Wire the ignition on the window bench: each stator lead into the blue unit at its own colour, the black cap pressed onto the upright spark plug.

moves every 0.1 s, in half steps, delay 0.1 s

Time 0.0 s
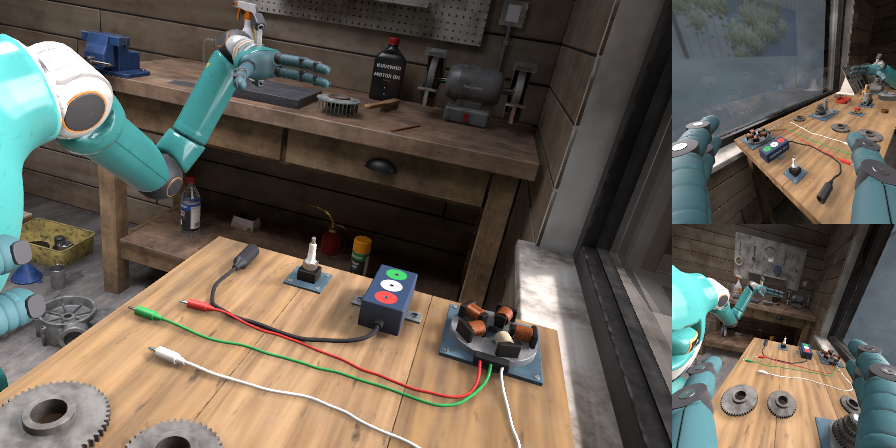C523 R455536295530508595593474473126t500425646i512574647m488574647e379578246 L484534463548507413413514453126t500575645i512426647m488426647e426593487

hold
B495499503
B484496512
B469491523
B456488531
B449486536
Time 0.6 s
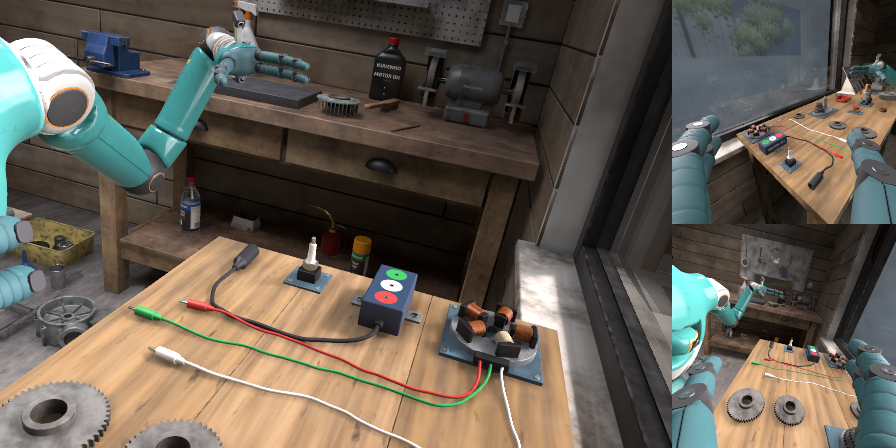C523 R450536301525508596594474478126t500425646i512574647m488574647e377578248 L471534471552507415415513449126t500575645i512426647m488426647e415593491

B448485537
B453486534
B463489527
B477494517
B491498507
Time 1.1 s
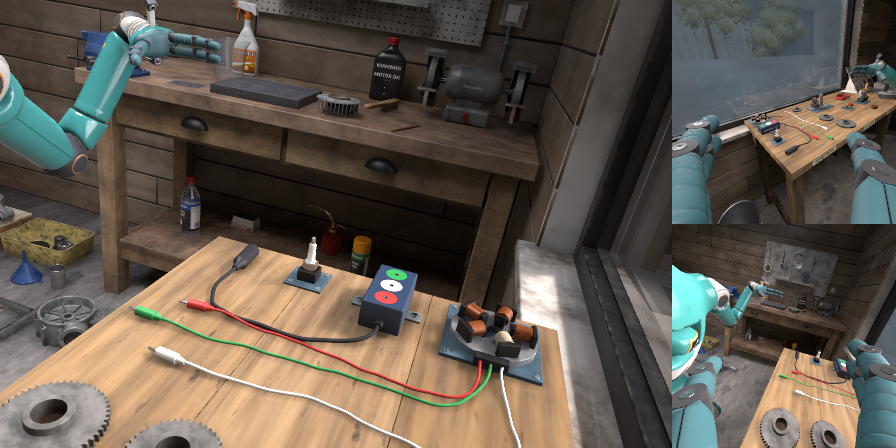C523 R432536316513508599596473489126t500425646i512574647m488574647e367578255 L432534487562507422422514439126t500575645i512426647m488426647e374593500

hold
hold
hold
hold
hold
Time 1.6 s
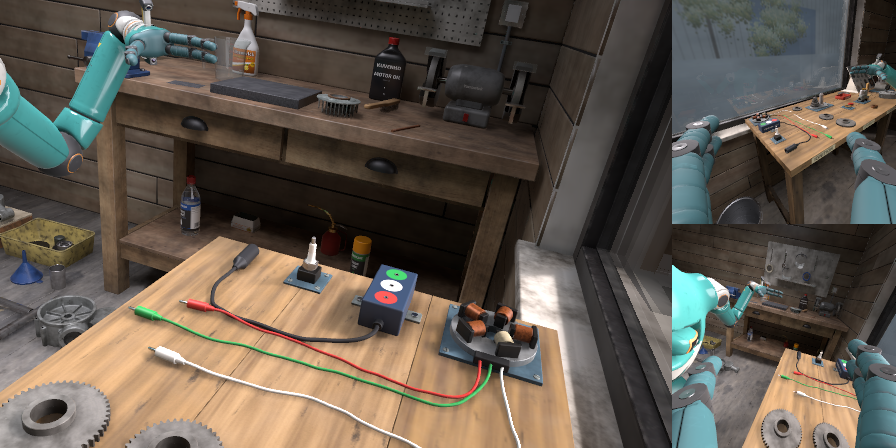C523 R433536317513508599596474490126t500425646i512574647m488574647e367578255 L432534488563507423422514438126t500575645i512426647m488426647e370593501

hold
hold
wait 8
L512514476499504506500t500495500i500505500m500505500
L524528449500510514500t500488500i500512500m500512500
L533536431501514520500t500488500i500512500m500512500
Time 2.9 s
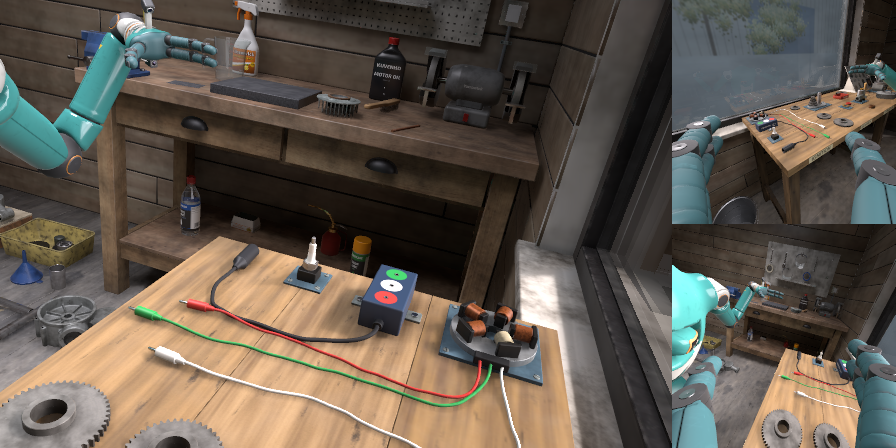C523 R433536317513508599596474490126t500425646i512574647m488574647e366578255 L434536484561509421421511440126t500572646i512429647m488429647e370594501

L537540423502516524500t500490500i500511500m500511500
L540542416504516526500t500493500i500511500m500511500
L542544412507514527500t500495500i500511500m500511500
L541542408507514529500t500495500i500511500m500511500
L539540406509512529500t500494499i500511498m500511498
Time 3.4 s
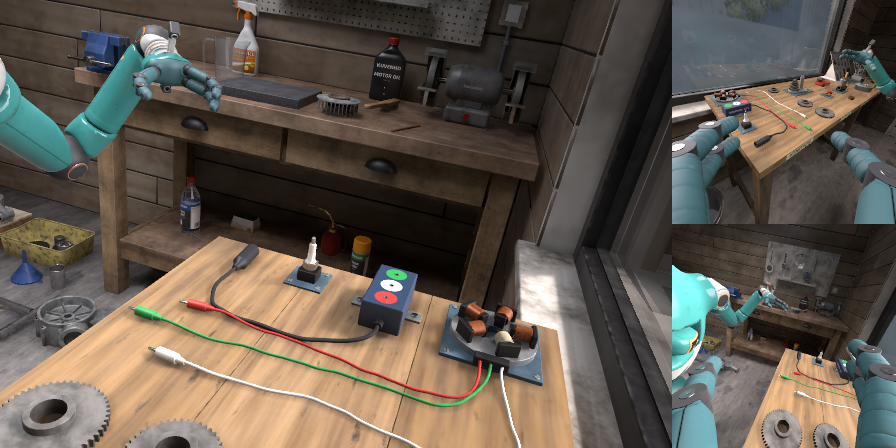C523 R433536317513508599596474490126t500425646i512574647m488574647e367578255 L444548461545525414412492452093t500558646i512447647m488447647e375594500

L537538406511510529500t500493499i500511494m500511494
L537538406513510530500t500492500i500512489m500512489
L534536405518508531500t500491499i500513486m500513486
L530536404520504531500t500491495i500511489m500511489
L526534404520502531500t500491492i500511494m500511494
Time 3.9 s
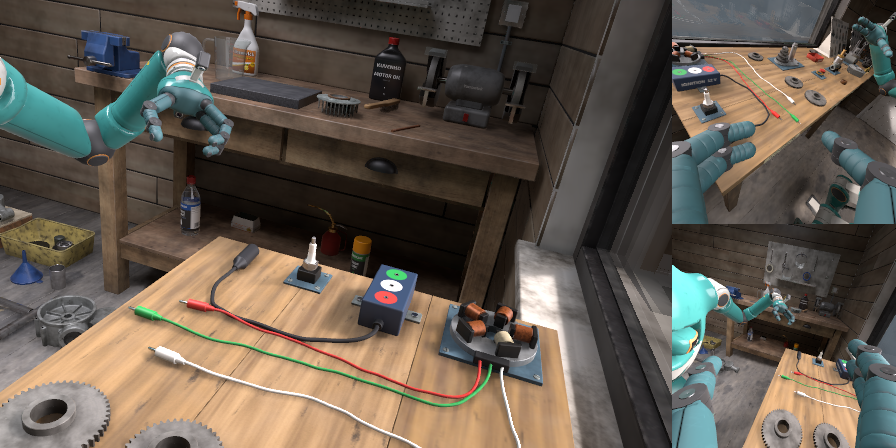C523 R433536317513508599596474490126t500425646i512574647m488574647e367578255 L454559435526547415413472458063t500547645i512467634m488467634e387585504

L523532407520500531500t500491489i500510498m500510498
L517530410522498531500t500488488i500512499m500512499
L511530413523496530500t500489492i500505500m500505500
L507526422523494527500t500492495i500505500m500505500
L504524428522492523500t500494499i500503500m500503500
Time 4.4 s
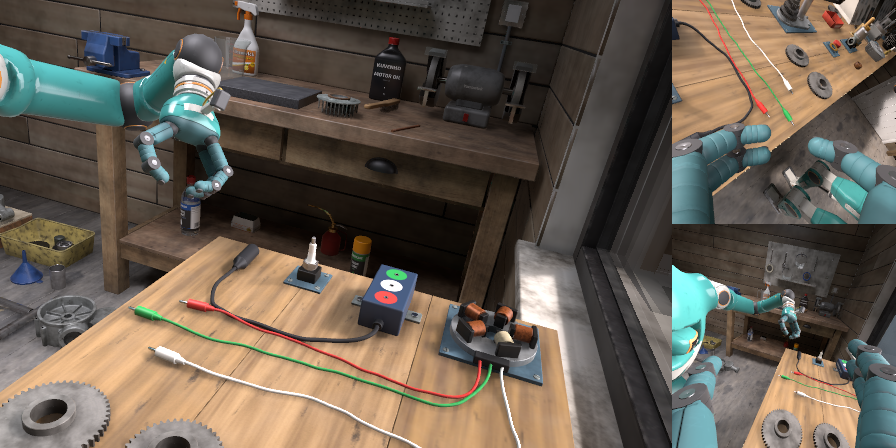C523 R433536317513508599596474490126t500425646i512574647m488574647e367578255 L458569410509568427425457450033t500530630i512480631m488480631e408564505

L501524437524490522500t500495500
L500522443524488520500t500492500e574470447
L497520446525488518500e574500437
L493522446527486516500t500495500
L492522453531484515500t500500499i500501500m500501500
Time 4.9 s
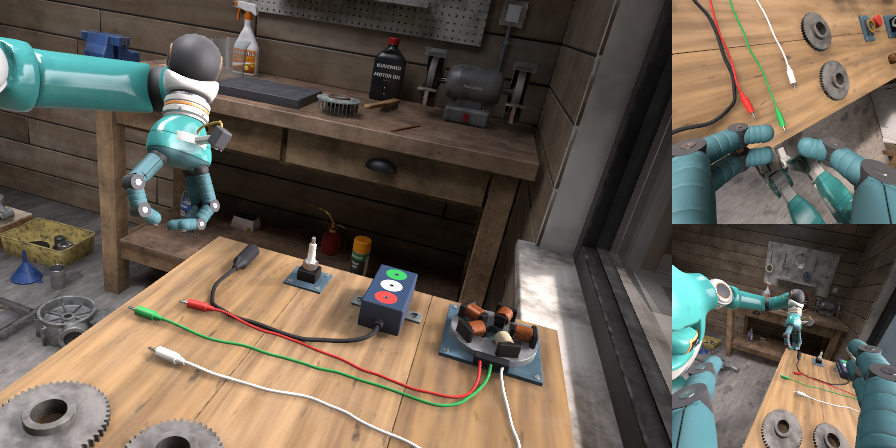C523 R433536317513508599596474490126t500425646i512574647m488574647e367578255 L458576394500584446439457433020t500521629i512483630m488483630e429551493

L491520459533486513500t500497498i500504499m500504499
L492518465532486511500t500499500i500501500m500501500
L493518473532484511500t500498501i500499501m500499501
L494518479534484508500
L495518483536486506500i500498500m500498500
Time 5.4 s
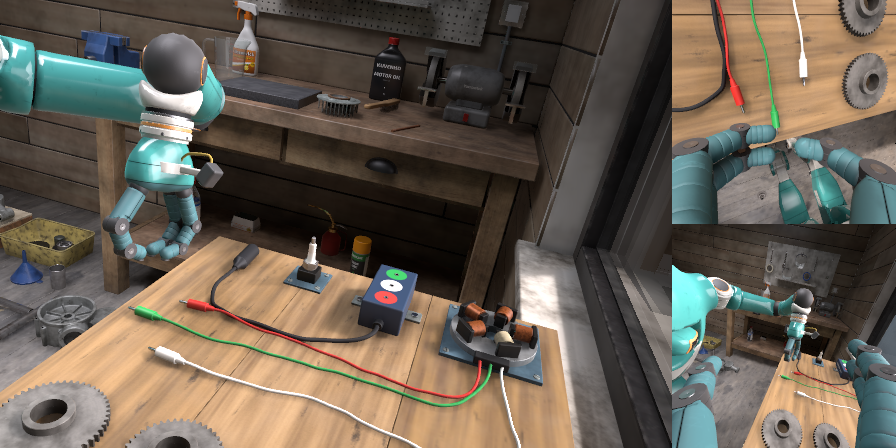C523 R433536317513508599596474490126t500425646i512574647m488574647e367578255 L455582385495596474455475414017t500518629i512484631m488484631e445552471

L496516487536488506500e528472436
L498516490535488504500e523454445
L499512496527490504500e515460459
L500506500514494502500e507482481
L500500500
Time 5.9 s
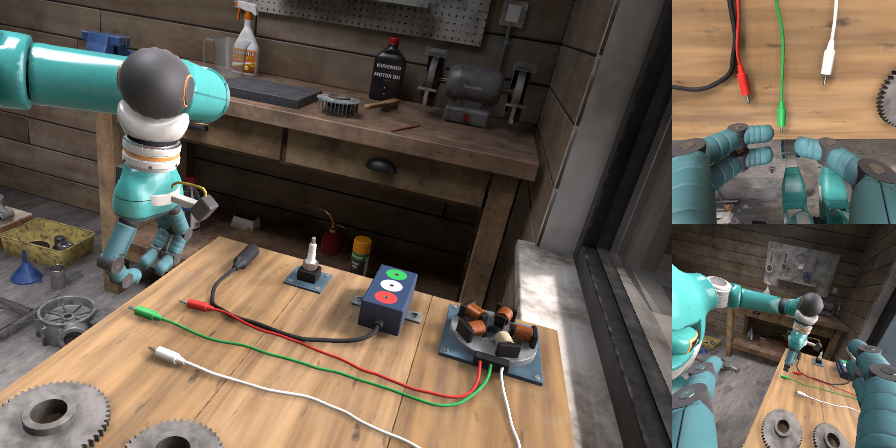C523 R433536317513508599596474490126t500425646i512574647m488574647e366578255 L455586383492600503466500406018t500518630i512483630m488483630e452543454

hold
hold
L504522499e499498506
L506546501498498500500e497500509
L509554503498496500500e497508507
L507550503500496500500
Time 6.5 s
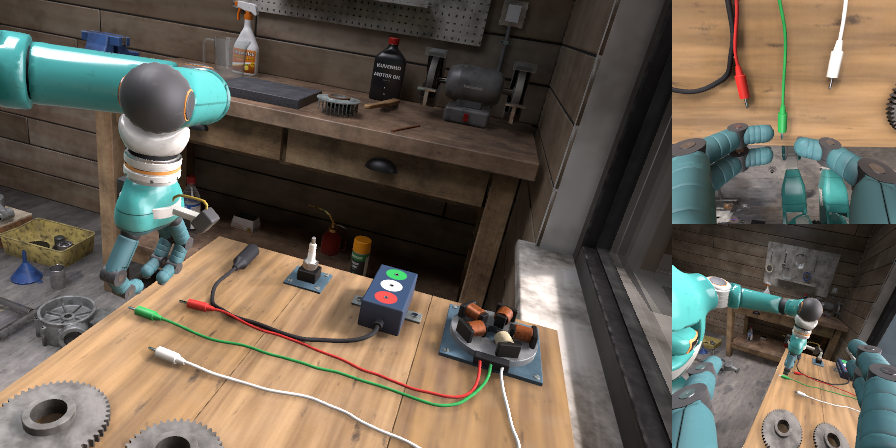C523 R433536317513508599596474490126t500425646i512574647m488574647e367578255 L455591383492600503466500406018t500518630i512483630m488483630e452543454

L504540501
L502528500
L500524500
L500520500
L500512500
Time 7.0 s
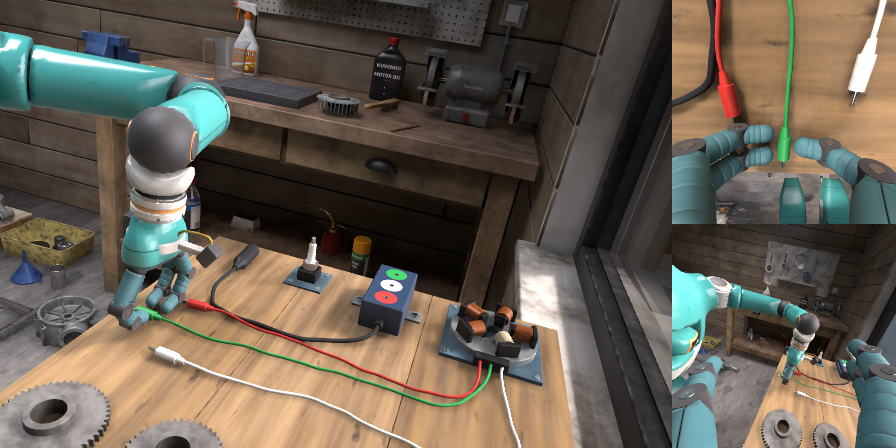C523 R433536317513508599596474490126t500425646i512574647m488574647e366578255 L456601383492600503468500405018t500518630i512483630m488483630e452548455

Li500500501
hold
Lt500501501i500500502
Lt500497501i500503502m500504500
Lt500496501
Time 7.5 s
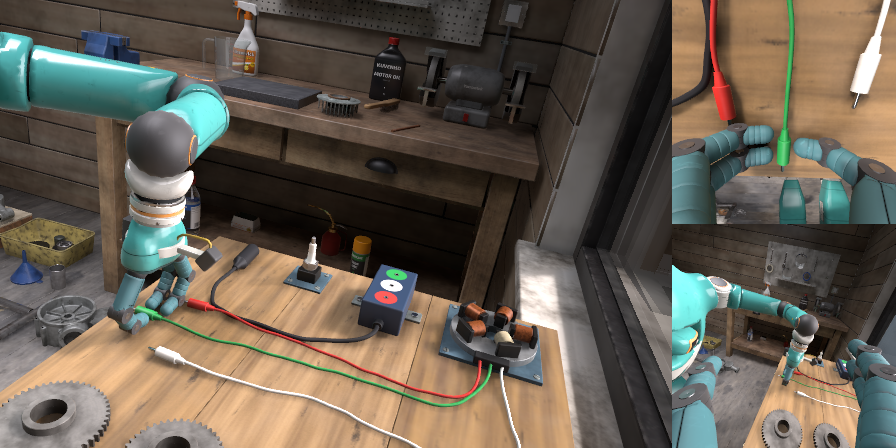C523 R433536317513508599596474490126t500425646i512574647m488574647e366578255 L456602383492600503468500405017t500518629i512483629m488483630e451548455

Li500504501m500505500
L500506500500500502500t500497500i500504501m500505500
Lt500497500m500505500
Lt500502500i500504501m500499500
hold
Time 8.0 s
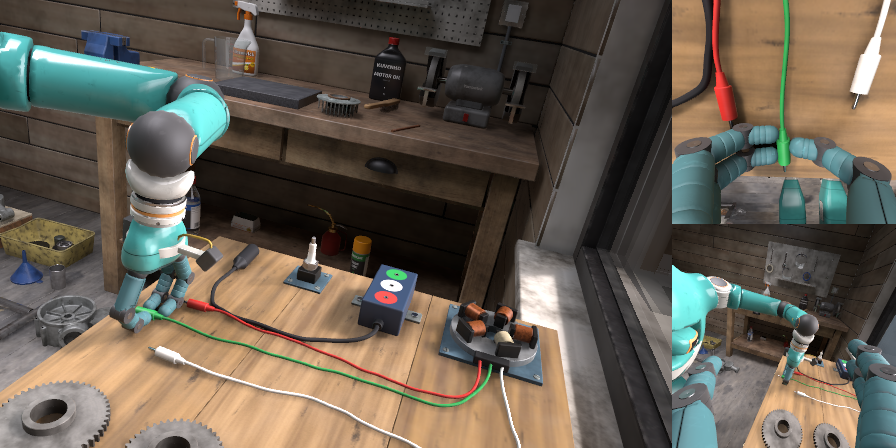C523 R433536317513508599596474490126t500425646i512574647m488574647e366578255 L456602383492600502468500405008t500513629i512488629m488488631e451548455

Lt500500499i500499501m500502499
Lt500496498i500500501m500505498
Lt500493497i500501499m500507497
Li500502500m500505498
Li500503500
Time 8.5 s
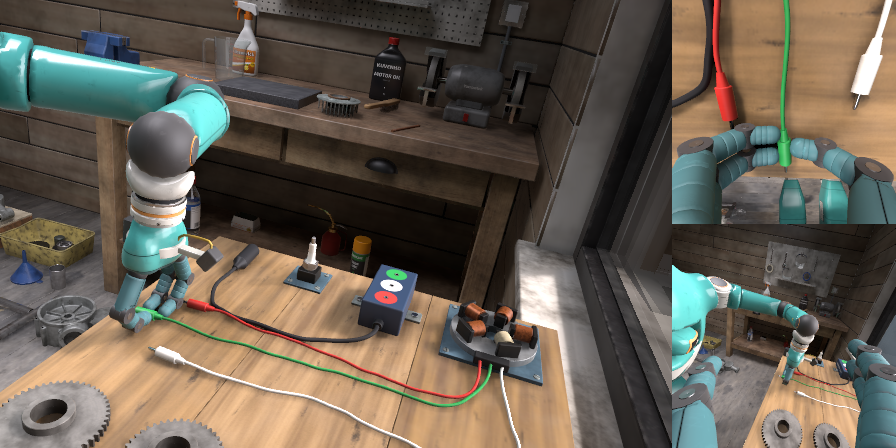C523 R433536317513508599596474490126t500425646i512574647m488574647e367578255 L456602383492600503468500405007t500513628i512489629m488489630e451548455

Lt500495498
Li500503500m500505498
hold
L500502500500498500500t500494497i500505499m500507497
L502480502499492496500t500489494i500508497m500510495
L507456503499484492500t500486492i500511495m500513493
L513446506498476486500t500485491i500511494m500514493
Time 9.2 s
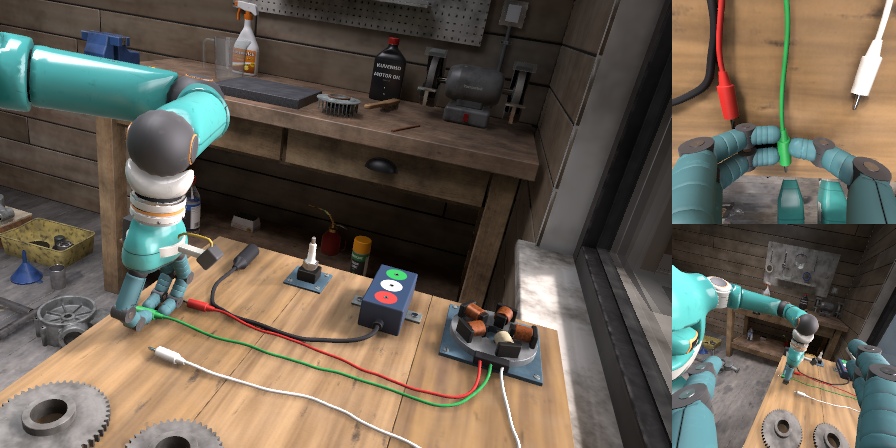C523 R433536317513508599596474490126t500425646i512574647m488574647e366578255 L457600383493600502471500404005t500512628i512490629m488490630e451547456

L515450507497470484500i500511494
L517456507497468482500i500511494m500514492
L522458508499468482500i500512494
L524460510501468482500
L526460510503468479500
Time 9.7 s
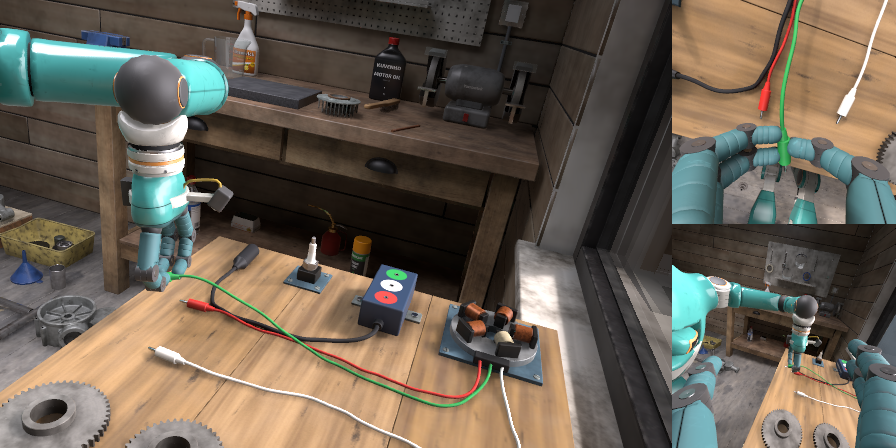C523 R433536317513508599596474490126t500425646i512574647m488574647e367578255 L462587385508600501498501400004t500511629i512490629m488490631e451540458

L530458511505468479500e501462492
L535458512507470481500e500452490
L537460514507470481500e499454492
L539460514507470481500e498450488
L545460515509470480500e493440485
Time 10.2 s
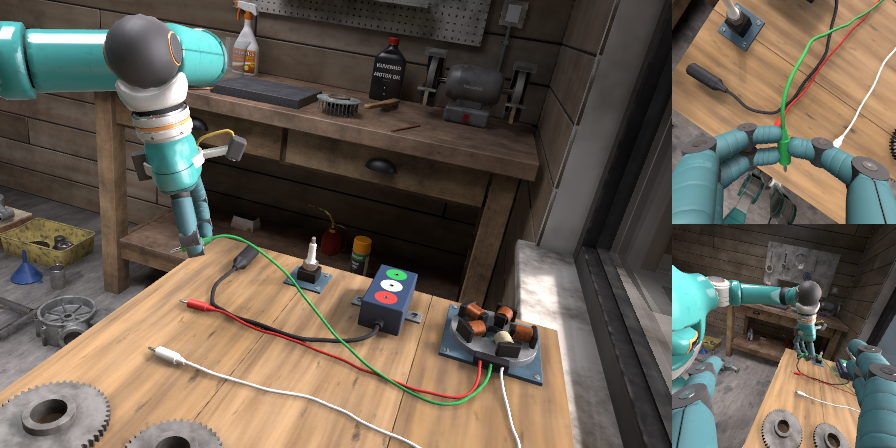C523 R433536317513508599596474490126t500425646i512574647m488574647e367578255 L471576389526596510528503404004t500511629i512490630m488490631e451530456

L547462516511470480500e494440477
L552462520513470480500e494448475
L556462519515472479500e493450471
L560466520517474479500e492450465
L567468523518474477500e491452459
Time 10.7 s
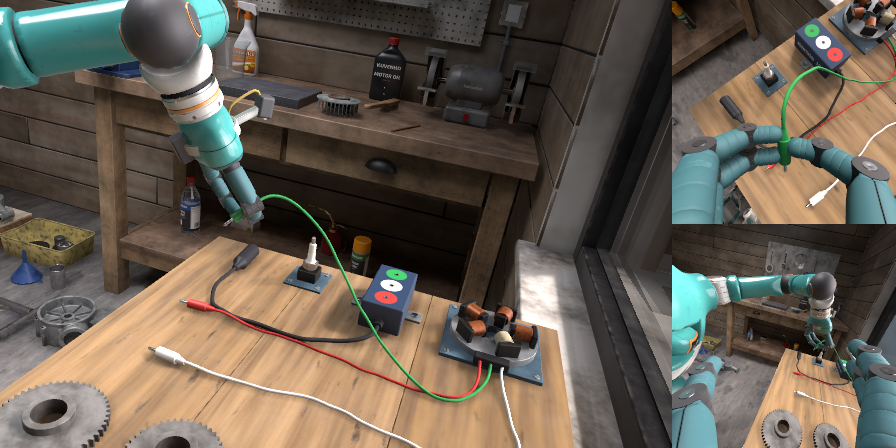C523 R433536317513508599596474490126t500425646i512574647m488574647e367578255 L485565394538588529554505416004t500511629i512490630m488490631e449514450

L571472524518476477500e495466456
L575478526521480478500e498478452
L580484529525482478500e499486447
L582490529527486477500e505504444
L584500528529490477500e509522448
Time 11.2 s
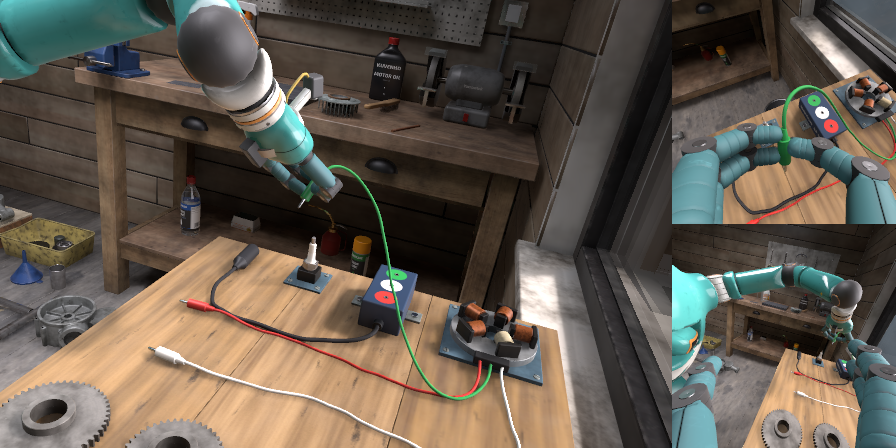C523 R433536317513508599596474490126t500425646i512574647m488574647e366578255 L505558402545571554573506432004t500511629i512490630m488490631e448506437

L582512529531494478500
L578522527531500478500
L573532526530504477500
L565540523530508477500
L554550519529512479500
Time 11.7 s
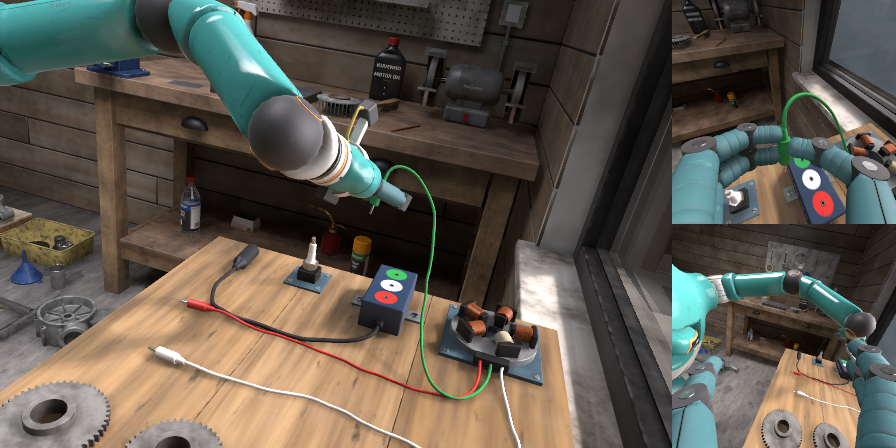C523 R433536317513508599596474490126t500425646i512574647m488574647e366578255 L527560410554542573578509438004t500511629i512490630m488490631e451515424

L543556515529514479500
L533558513527514479500
L522556508522512484500
L511548504514508489500
L504528501507504495500
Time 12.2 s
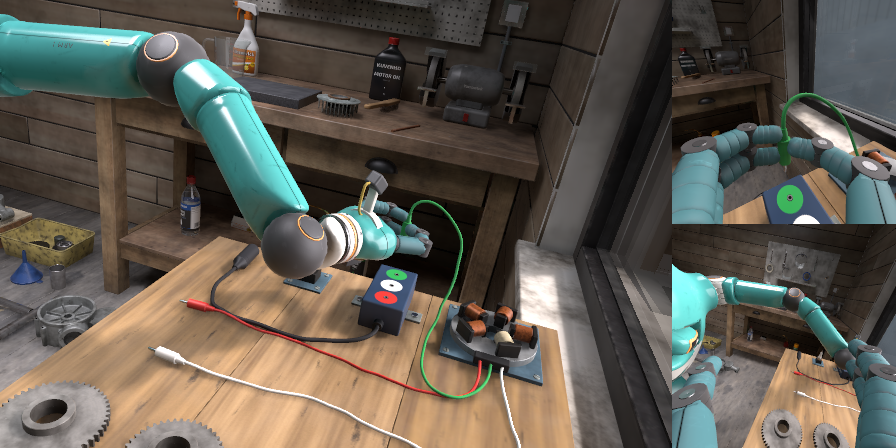C523 R433536317513508599596474490126t500425646i512574647m488574647e366578255 L539574415567512573572511432004t500511629i512490630m488490631e453531418

L500510500502502498500
L500500500
hold
hold
hold
L497516494
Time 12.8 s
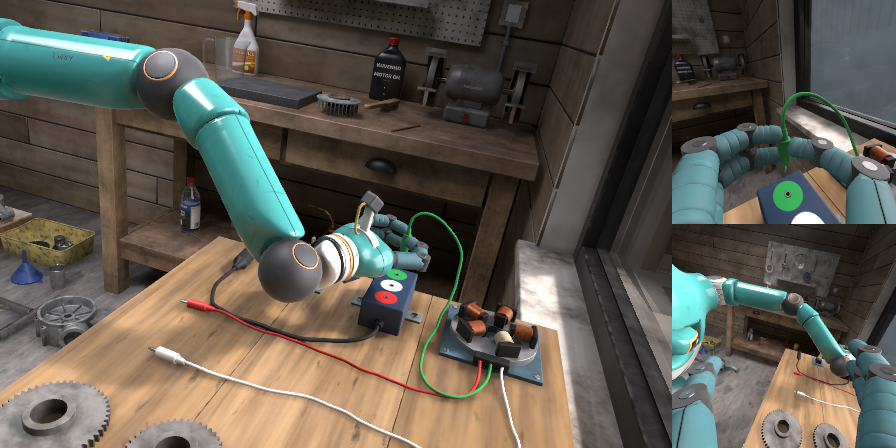C523 R433536317513508599596474490126t500425646i512574647m488574647e366578255 L539577415569507572571511431004t500511629i512490630m488490631e453534417

L494530491
L495530493
L497524496
L500520498
L500518500
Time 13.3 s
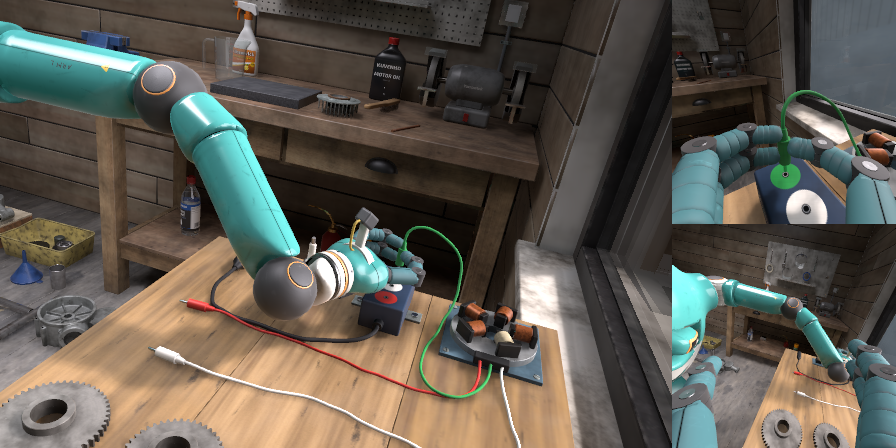C523 R433536317513508599596474490126t500425646i512574647m488574647e366578255 L538583413569507572572511431004t500511629i512490630m488490631e453540415

L500512500
hold
hold
hold
L500512498t500485490m500515492
L498520498
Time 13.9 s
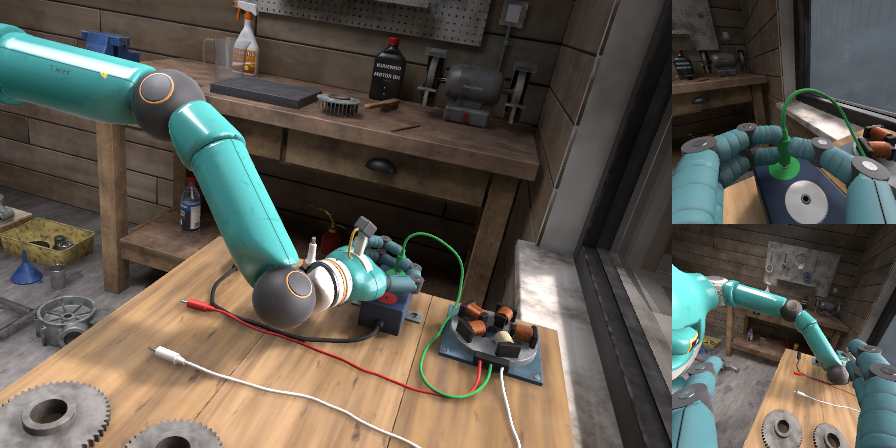C523 R433536317513508599596474490126t500425646i512574647m488574647e366578255 L538585413569507572572511431004t500511629i512491630m488490631e453541415

L498526498
L500532500
L500536498
L500542498
L500544498
